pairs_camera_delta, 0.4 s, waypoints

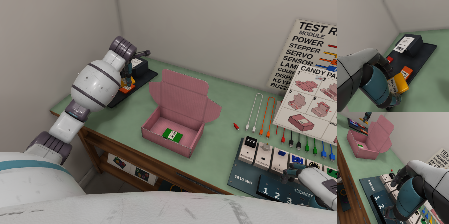R 373 241 596, 0 52 85, -19 -84 51, 60, tips 21 18 153, 30 98 155, 5 98 154. L -210 -163 998, -1 68 73, 47 65 -60, 49, tips 21 -21 153, 30 -90 155, 5 -91 154. Base. Camera 1558, 1 -69 -72

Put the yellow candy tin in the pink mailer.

R: position x=+0 y=+0 z=+0 rotation rx=+0.0 ry=+0.1 rz=+0.0 grip=+1 thumb thumb_x=+0 thumb_y=+0 thumb_z=+0 index index_x=+0 index_y=+0 index_z=+0 middle middle_x=+0 middle_y=-1 middle_z=+0 | L: position x=+78 y=+92 z=-88 rotation rx=-1.0 ry=+16.1 rz=+16.7 grip=-15 thumb thumb_x=+2 thumb_y=-17 thumb_z=-3 index index_x=+0 index_y=+13 index_z=-2 middle middle_x=+0 middle_y=+4 middle_z=-1
